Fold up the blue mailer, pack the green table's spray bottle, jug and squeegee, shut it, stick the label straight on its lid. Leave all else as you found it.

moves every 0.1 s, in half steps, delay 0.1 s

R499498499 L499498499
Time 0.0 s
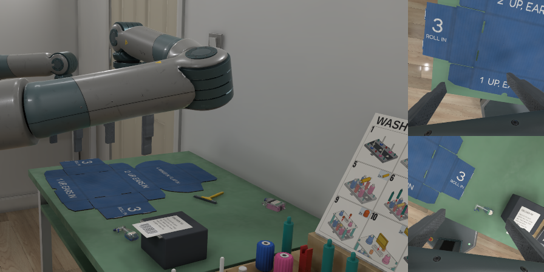C514 R457587545500600500575500433128e502532474 L393613637500600500575500434128e309555645

R499496499 L499494499
R499486499e500490503 L499486499e503490500
R499474499e500478503 L499474499e503478500
R499460499e500464503 L499460499e503462500
R499448499e500454503 L499448499e504454499
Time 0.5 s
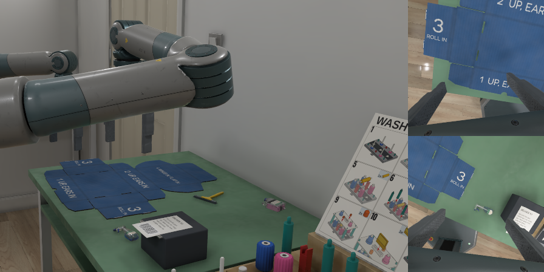C514 R457585545500600500575500433128e502531474 L393612637500600500575500434128e309553645

R499436499e500446503 L499436499e506444500
R499434499e500442503 L499434499e506442500
R499434499e500442503 L500434497e506442500
R497440497e500444503 L500438497e506444500
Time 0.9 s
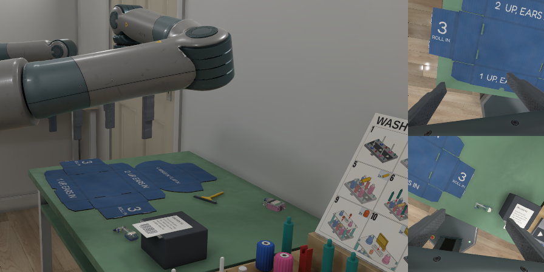C514 R457576545500600500575500433128e502522474 L393602637500600500575500434128e309544645

R499442499e500446503 L500440497e504444499
R499446499e500448503 L499446499e503448500
R499444499e500450503 L499446499e503448500
R497446497e500452503 L499448499e503452500
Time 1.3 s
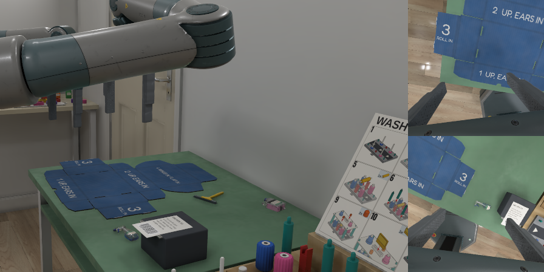C514 R457566545500600500575500433128e501512474 L393592637500600500575500434128e309535645

R497448497e501452501 L499448499e503452500
R499446499e501450501 L499444499e504448499
R500446497e501448501 L499444499e504446499
R500442497e500446503 L499442499e504444499
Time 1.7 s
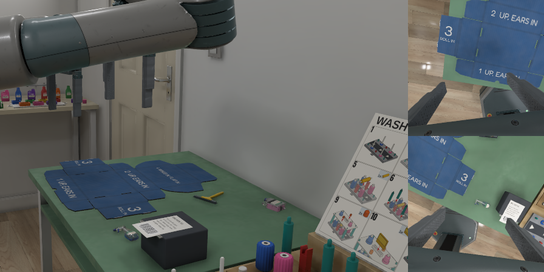C514 R457557545500600500575500434128e501504474 L393584637500600500575500434128e309526645

R499444499e500446503 L499442499e504446499
R499446499e500448503 L499444499e504448499
R499446499e500450503 L499446499e504450499
R499446499e500452503 L499448499e504450499
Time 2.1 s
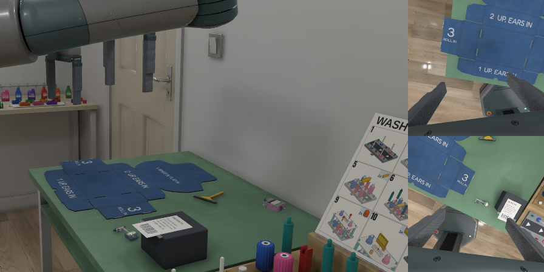C514 R457548545500600500575500433128e501494474 L393575637500600500575500434128e309517645

R497452497e500456503 L500454497e504454499
R497464497e501462501 L500464497e503460500
R497478497e501476504 L497476497
L497488497
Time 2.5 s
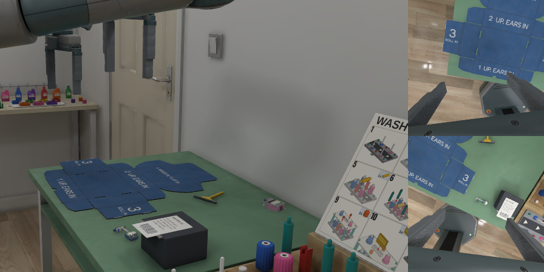C514 R457540545500600500575500434128e501487474 L393567637500600500575500434128e309509645

hold
L499498499
hold
hold
B500502499
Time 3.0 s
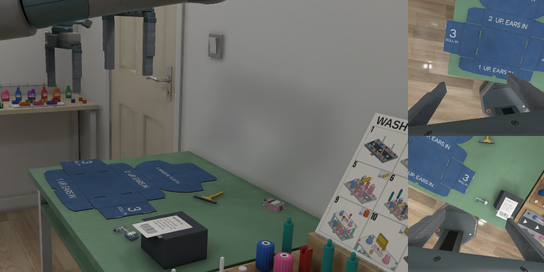C514 R457540545500600500575500434128e502485474 L393566637500600500575500434128e309507645

B501509495
B503520488
B505533481
B507544476
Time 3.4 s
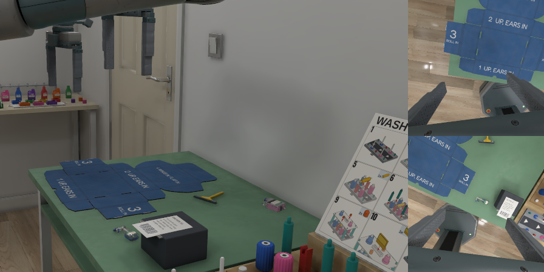C514 R456540545500600500574500432128e499485474 L394566639500600500574500433128e309507649

B508552471
B510558467
B511562465
B511564463
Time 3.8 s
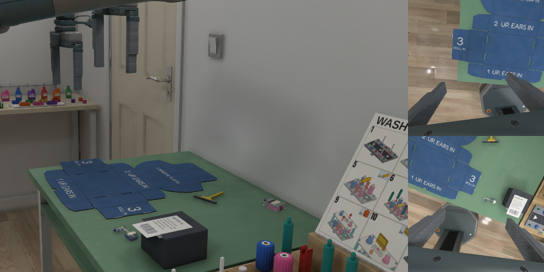C514 R447539553500600500568500426128e484485478 L392566652500600500568500427128e309507668

B510563463
B510561465
B509555469
B508547473
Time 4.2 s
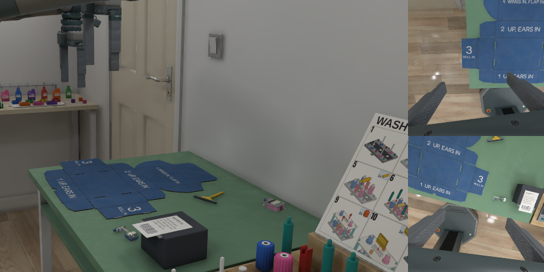C514 R437539563500600500559500419128e466485484 L393566667500600500559500420128e312507692

B506538479
B504527485
B502515491
hold
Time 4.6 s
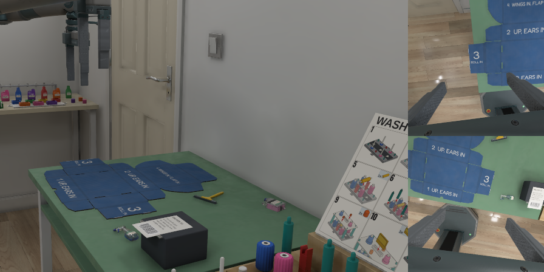C514 R431539571500600499554499416128e454485489 L394566677500600500554500416128e316507707

hold
hold
hold
hold
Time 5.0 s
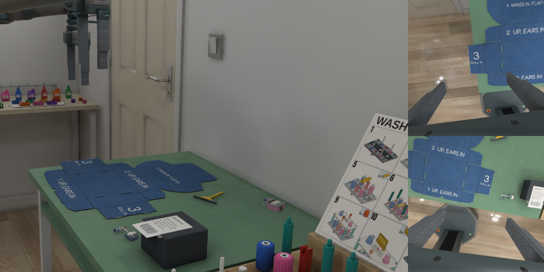C514 R431539570500600500553500415128e454485490 L395566676500600500553500415128e316507708

hold
R496498500
R491500499501502503500
R486502501503506507500
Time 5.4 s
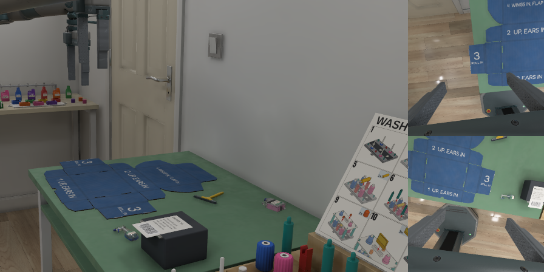C514 R431539571500600500553500415128e454485490 L395566677500600500554500416128e316507708

R475506506504510512500
R466508510506516518500
R454508514505520522500e502510497
R445508518507526528500e501510494
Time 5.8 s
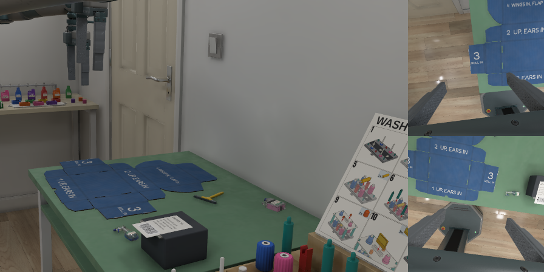C514 R427540572494600502549504413128e454486490 L395566677500600500554500416128e316507708

R435506518505530534500e502516497
R427502523506536539500e502522492
R420498526505540545500e502524492
R416490530503546551500e502526489
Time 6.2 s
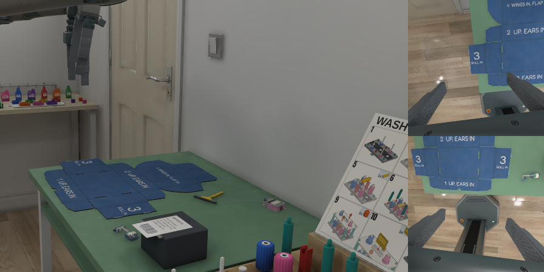C514 R418542575478597507533514407128e454488489 L395566677500600500554500416128e316507708

R411482534500550557500e503532488
R408474539497556562500e502532489
R409462545491560567500e503534488
R416450549487564574500e501534487
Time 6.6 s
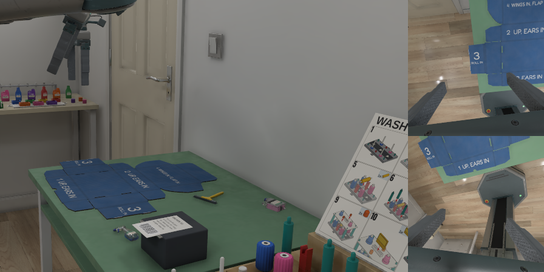C514 R404540581453587518500520402128e454492487 L395566677500600500554500416128e316507708

R424438554481568580500
R437428560475572586500
R453420565469574592500
R471414569462574599500
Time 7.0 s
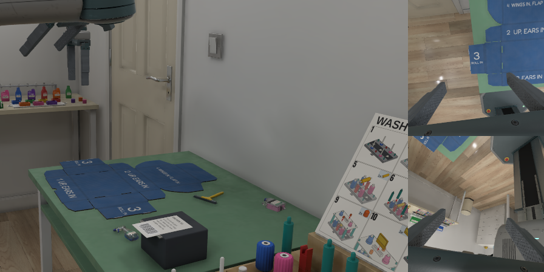C514 R391531590430563533458501409128e455497484 L395566677500600500554500416128e316507708

R494412574457574605500
R520414578452574612500
R548420579447572616500
R574434578444572621500
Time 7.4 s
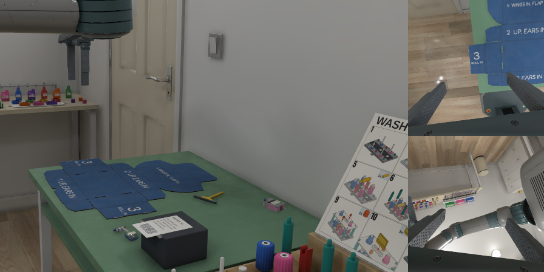C514 R388517602422529555438450439128e454504481 L395566677500600500554500416128e316507708

R598452577441570626500
R619474573441570630500
R635498567440568635500
R645520559443566634500
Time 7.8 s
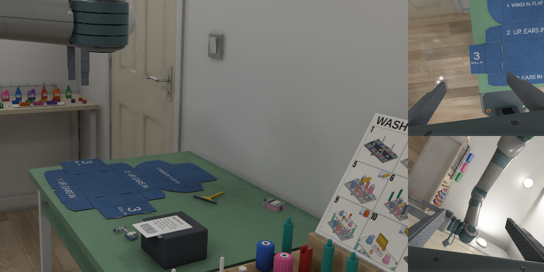C514 R402508615439501579477404484128e453510477 L395566677500600500554500416128e316507708

R643540550446564629500
R632558541449562621500
R615572531452560612500
R598586520452558604500
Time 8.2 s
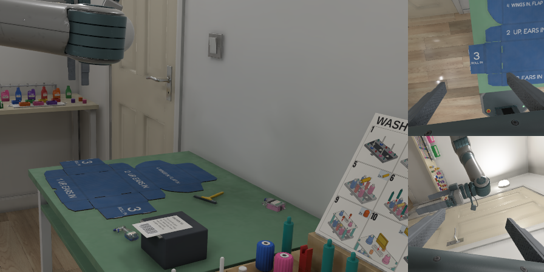C514 R426513624474497597549414510128e452515474 L395566677500600500554500416128e316507708

R580600507454556598500
R567614494452556593500e506504518
R550624479451554587500
R536628464451554583500
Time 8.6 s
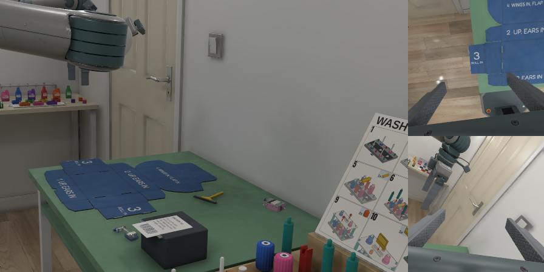C514 R442529627503517598591459505128e452518476 L395566677500600500554500416128e316507708

R520632449450554577500
R505634435449552572500
R491628424447550566500
R480620415446548561500e505504519
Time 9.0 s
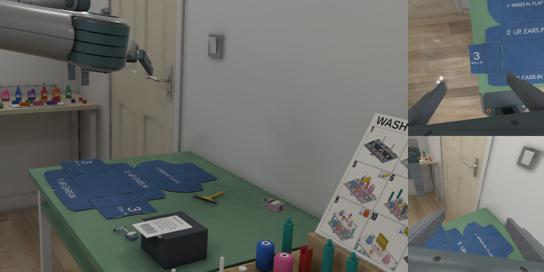C514 R447550620516548586598502480128e453518478 L395566677500600500554500416128e316507708

R471610407448546555500e503508518
R462600401447544547500e504508517
R458588397448542543500e503508518
R454574396449538537500e504506517
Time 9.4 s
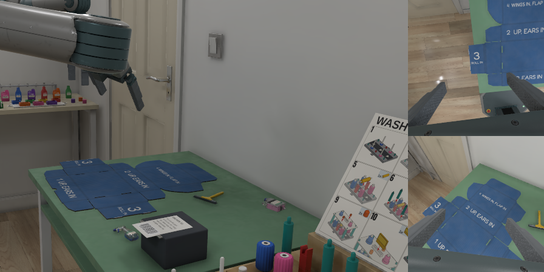C514 R443570605516576563584523451128e453519480 L395566677500600500554500416128e316507708

R453562398452536532500e503506518
R453550401453532527500e504504517
R457538405456528522500e503504518
R461528410460524520500e502504513
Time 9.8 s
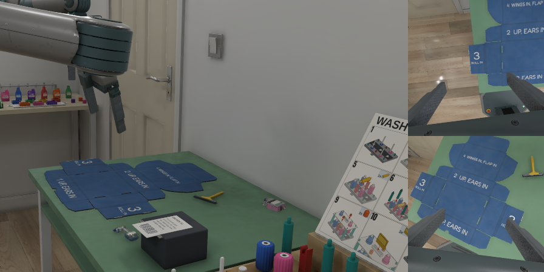C514 R436581588510592537566521428128e454520483 L395566677500600500554500416128e316507708

R463520419464520516500e502504508
R468514426467518512500e503504511
R472510436470514510500e502506513
R475506445474512508500
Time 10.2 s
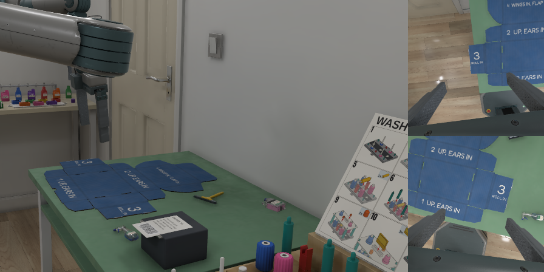C514 R430586574504599515554511417128e454521484 L395566677500600500554500416128e316507708

R481502455480510506500
R486500466485508505500
R490498478
R492500486494502501500
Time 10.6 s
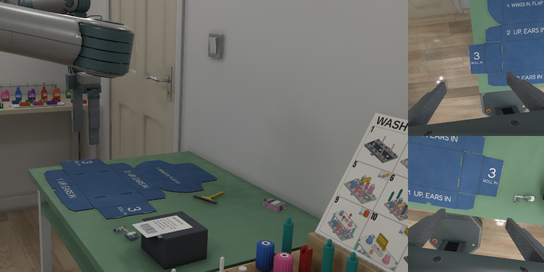C514 R426586567500600503549502413128e454521485 L395566677500600500554500416128e316507708

hold
hold
R498498499
hold
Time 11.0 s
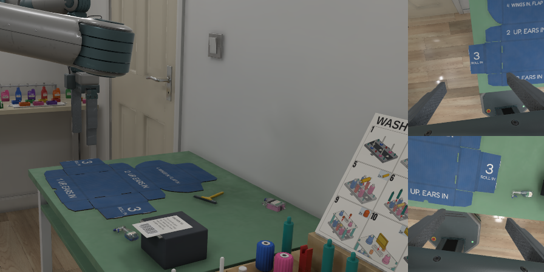C514 R426587565500600500548500412128e454521485 L395566677500600500554500416128e316507708

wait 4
R498496496
hold
hold
hold
R498504499500500500480 L494504494500500500484
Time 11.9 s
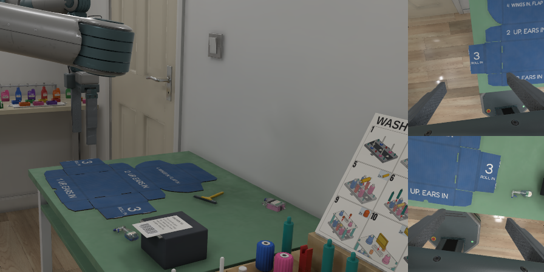C514 R426586565500600500548500412128e454521485 L395566677500600500554500416128e316507708

R498528499 L480534476500502500500
R498554499500500500460 L461570457500504500460
R498570499500500500471 L447600441
R498574499500500500466 L443612437500504500465
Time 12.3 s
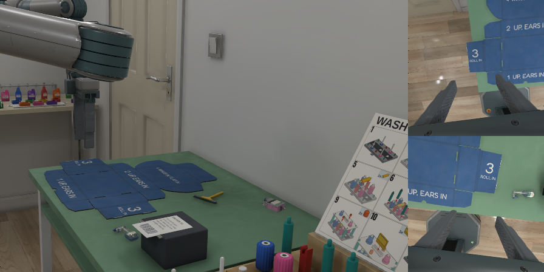C514 R426592565500600500548500412079e454523484 L391573673500600500552500415080e315510708

R498572499 L445618438500504500500
R498572499501500498470 L449622442500506500465e486564496
R498570499 L454626448498506499500e488566493
R498570499501500498479 L458630453498506499482e489568491
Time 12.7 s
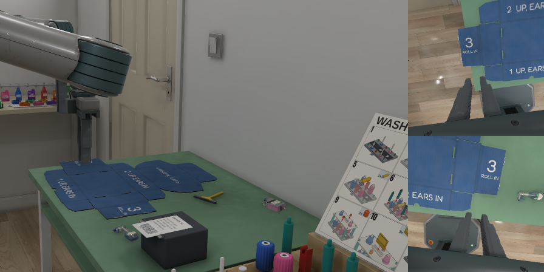C514 R426604565500600500548500412020e452530484 L382593663500600500550501414015e311520708

R498576499 L464634459e491574488
R498576499 L470630465500504500500e495572485
R498556499500500500500 L479594477
hold
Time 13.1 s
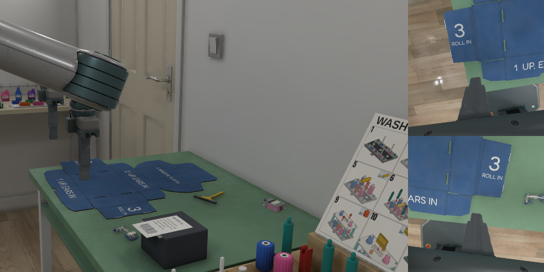C514 R426617565500600500548500412000e450537484 L377615657499600500548500412000e310532707

hold
hold
R498500499
hold
hold
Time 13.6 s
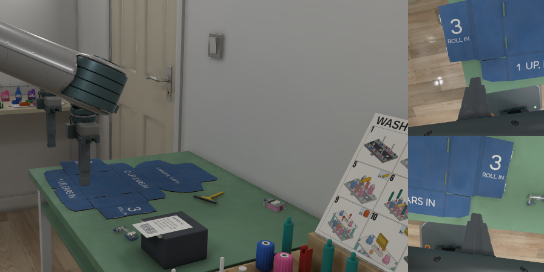C514 R426619565500600500548500412000e450539484 L376619656500600500548500412000e309535706

L499498497
hold
L498496496
hold
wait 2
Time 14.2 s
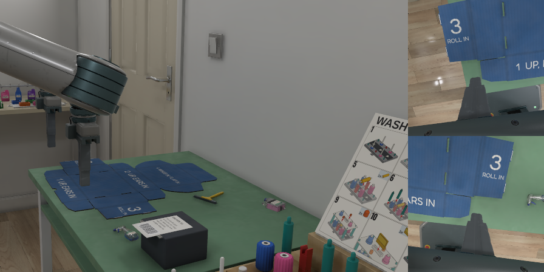C514 R426619565500600500548500412000e450539484 L376619656500600500548500412000e309535706

R498534499 L500536500
R500570500 L502572501
R500594500 L502596501
R500592500 L502594504501500498500
